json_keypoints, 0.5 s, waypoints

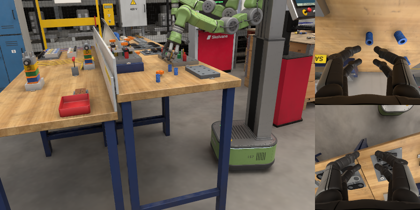R 511 -405 1071, 0 0 -100, 0 100 0, 36, tips 18 -26 146, 18 26 147, -18 26 147, -18 -26 147. L 615 403 957, 38 10 -92, -26 97 -1, 29, tips 18 22 147, 18 -23 146, -18 -22 147, -18 23 146. Base. Camera 666 1796 1225, 1 -93 -37, -100 0 -4
{"right": {"points": [511.1, -405.3, 1191.0, 510.9, -433.1, 1071.0, 510.9, -377.6, 1071.0], "thumb": [18.4, -26.0, 146.5], "index": [18.4, 25.6, 146.7], "middle": [-18.4, 25.6, 146.7], "ring": [-18.4, -25.6, 146.7]}, "left": {"points": [569.6, 391.0, 1067.6, 609.0, 426.3, 957.1, 621.9, 378.8, 957.5], "thumb": [18.0, 22.1, 146.7], "index": [18.4, -23.1, 146.4], "middle": [-18.4, -21.9, 146.5], "ring": [-18.4, 22.6, 146.3]}, "base": [0.0, 0.0, 0.000]}

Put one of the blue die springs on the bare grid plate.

{"right": {"points": [511.0, -406.3, 1190.7, 510.7, -434.1, 1070.7, 510.7, -378.6, 1070.7], "thumb": [18.4, -25.9, 147.0], "index": [18.4, 25.9, 146.7], "middle": [-18.4, 25.9, 146.7], "ring": [-18.4, -25.9, 146.8]}, "left": {"points": [568.8, 395.5, 1063.7, 609.7, 431.5, 953.9, 622.6, 383.8, 954.2], "thumb": [18.0, 22.8, 146.7], "index": [18.4, -22.9, 146.5], "middle": [-18.4, -22.2, 147.2], "ring": [-18.4, 22.9, 146.4]}, "base": [0.1, 0.0, 0.000]}
